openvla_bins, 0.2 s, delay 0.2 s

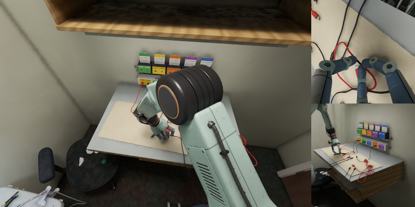R 71 183 743, 50 59 63, -86 26 44, 10, tips 0 -23 147, 8 1 143, -7 1 143. Base. Head 8 50. Camera 1555, 0 -64 -77

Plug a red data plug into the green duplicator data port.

127 127 127 125 109 106 0 128 128 128 128 128 128 128 128 128 128 128 128 128 128
